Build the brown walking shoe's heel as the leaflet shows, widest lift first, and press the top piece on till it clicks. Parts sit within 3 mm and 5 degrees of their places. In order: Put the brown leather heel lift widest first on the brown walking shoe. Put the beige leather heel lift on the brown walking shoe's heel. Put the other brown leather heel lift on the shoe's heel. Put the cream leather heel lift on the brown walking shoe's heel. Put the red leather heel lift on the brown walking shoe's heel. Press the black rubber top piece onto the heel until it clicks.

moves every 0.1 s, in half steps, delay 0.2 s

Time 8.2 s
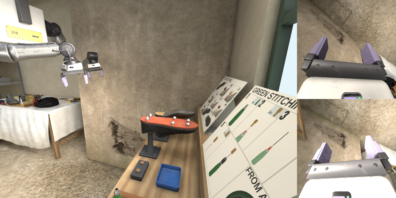C513 R400519441506599513406510466094e320477406 L387516546517596480403514482094e320497607

hold
B503500498
B510500493
B519500485
B530500476
B540501469
B549502463
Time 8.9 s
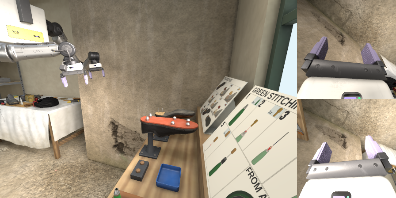C513 R403519434507599513405510470094e323477402 L395516540516596480402514486094e331497602

B555504458
B561506453
B566508449
B570511446
B571514445
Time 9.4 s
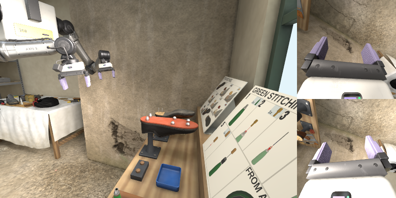C513 R418519406509599512402510485094e334477387 L427516512513596477401514501094e373497584

B570516445
B567519447
B563521449
B558521453
B551521457
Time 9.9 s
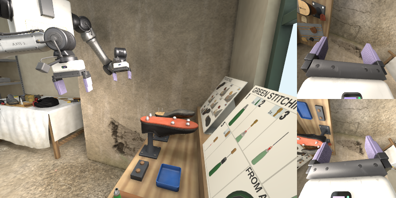C513 R434519374511599510401511504094e347477372 L462516477509597475403514520094e423497558

B543520463
B535517469
B527513477
B518509484
B509505492
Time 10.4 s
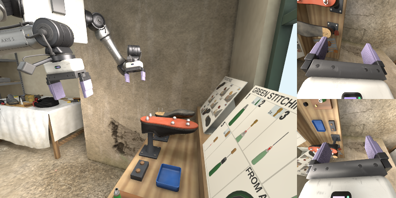C513 R442519356512599509402511517094e355477364 L483516454505596474406514532094e454497539

hold
hold
hold
hold
L507494504497494501500
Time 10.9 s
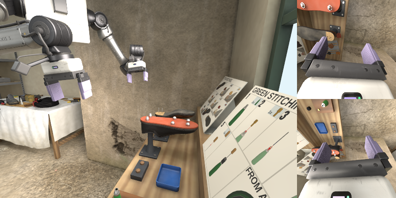C513 R442519354512599508402510518094e356477364 L484516452505596474407514534094e457497537

L512486508494486498500
L518478512491476499500
L522474517488470499500
L525470519487468498500
L528468519487466498500
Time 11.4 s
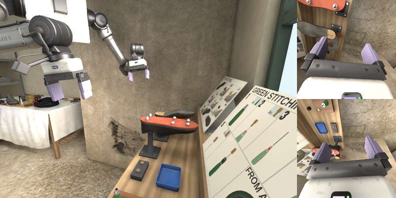C513 R442519354512599508402510518094e356477363 L488512454510595469403516519094e455497539

L527468518487466498500
L528468519487466498500
L527468521487466498500
L527468521487466498500
L528468519488466497500e478514486
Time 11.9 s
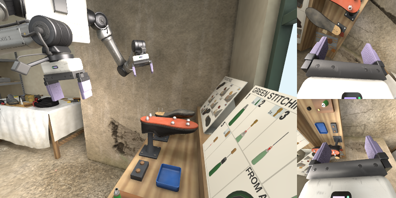C513 R442519354512599508402510518094e356477363 L495504459521590463402517487094e450499540

L528466519486466496500e471524468
L528468519485466497500e463528454
L527468521487466498500e465528445
L529468522487466498500e471524440
L529468522487466498500e476522436
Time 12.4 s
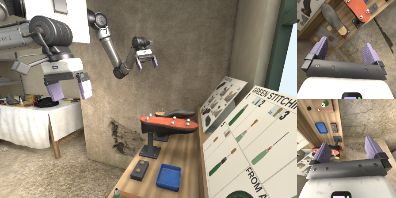C513 R442519354512599508402510518094e356477363 L502495464535585460412515456094e442505531

L527468521487466498500e481518432
L527466521488466497500e486514428
L530466520488466497500e490510426
L529468522487466498500e493504423
L527468521487466498500e498500424
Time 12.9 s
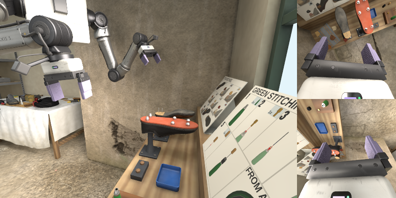C513 R442519354512599508402510518094e356477363 L509487470548580463429510430094e437509513

L527470521487466498500e501496423
L524472518489470498500e503494427
L521476516491476499500e504490433
L514482512494482498500e502492446
L510488507496488499500e501494462
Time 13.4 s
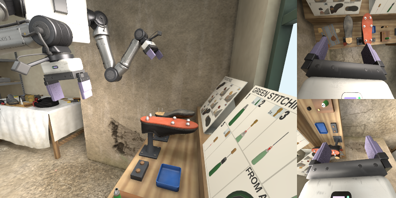C513 R442519354512599508402510518094e356477363 L516480475558575468451501413094e437508495

Le501496481
L502498501
hold
hold
hold
R500504500 L500504500
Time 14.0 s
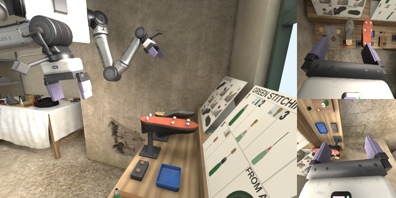C513 R442519354512599508402510518094e356477363 L517478476560574470456500410094e438507490

R500512500e500514500 L500512500e498514499
R500522500e500524500 L500524500e501526498
R500532500e501534498 L500532500e501536498
R500538500e500538500 L500538500e500538500
R500548500e499544502 L500546500e494544501
R499554502e501546503 L500554500e489546502
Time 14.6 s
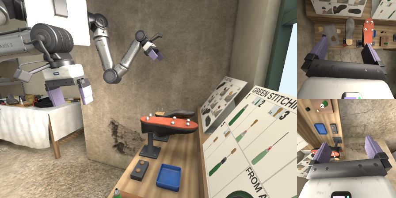C513 R442525354512599508402510518094e356483364 L517485476560574470456500410094e437513490

R500550500e499544502 L500550500e493544500
R500542500e500542500 L500542500e498542499
R500540500e500542500 L500540500e501542498
R500540500e500542500 L500542500e500542500
R500542500e500542500 L500542500e500542500
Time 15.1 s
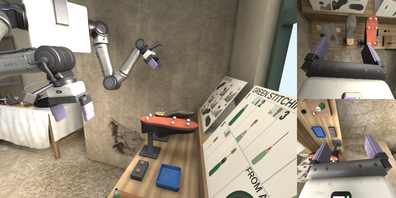C513 R442538354512599508402510518094e356495364 L517497476560574470455500410094e436525490

R500542500e500542500 L500542500e500542500
R500540500e500542500 L500540500e500542500
R500540500e500542500 L500540500e500542500
R500540500e501540498 L500538500e502542501
R500542500e500542500 L500542500e500542500
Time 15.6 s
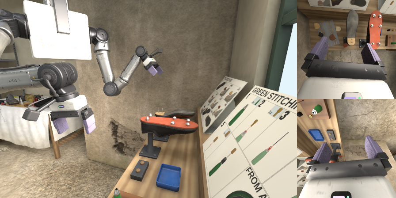C513 R442549354512599508402510518094e356506364 L517508476560574470455500410094e436535490

R500542500e500542500 L500542500e498544499
R500542500e500542500 L500542500e500542500
R500540500e501540498 L500540500e502542501
R500542500e500542500 L500542500e500542500
R500542500e500542500 L500542500e500542500
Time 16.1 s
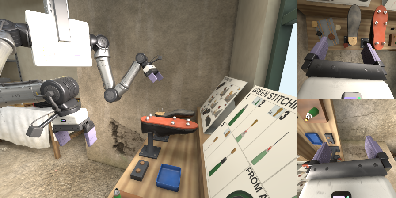C513 R442559354512599508402510518094e356516364 L517518476560574470456500410094e436546490

R500542500e500542500 L500542500e498542499
R500542500e500542500 L500542500e498542499
R500542500e500542500 L500542500e498542499
R500542500e500542500 L500542500e500542500
R500538500e501542498 L500540500e502542501
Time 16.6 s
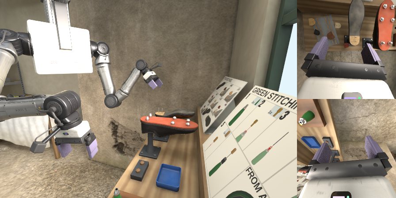C513 R442570354512599508402510518094e356527364 L517529476560574470455500410094e436557490

R500542500e500542500 L500542500e502544501
R500542500e500544500 L500542500e500544500
R500544500e500542500 L500542500e500544500
R500540500e500542500 L500540500e503542499
R500534500e499540497 L500534500e506542499
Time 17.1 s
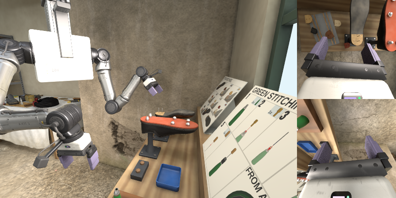C513 R442581354512599508402510518094e356538364 L517540476560574470456500410094e436568490

R500526500e499536497 L500526500e511536498
R500518500e499522497 L500516500e508524498
Re500510500 L500508500
hold
R500502500
